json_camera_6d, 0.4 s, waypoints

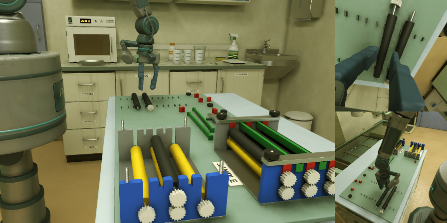R -105 -103 1104, -9 96 26, -98 -3 -21, 31. Base. Camera 296, 1 -96 -28
{"arm": {"position": [-0.105, -0.103, 1.104], "rotation": [0.194, 0.272, -0.943, -0.977, -0.035, -0.211], "gripper": 0.031}, "base": [0.000, 0.000, 0.000]}

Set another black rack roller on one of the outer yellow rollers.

{"arm": {"position": [-0.105, -0.091, 1.120], "rotation": [0.192, 0.282, -0.940, -0.977, -0.036, -0.211], "gripper": 0.031}, "base": [0.001, -0.001, 0.000]}
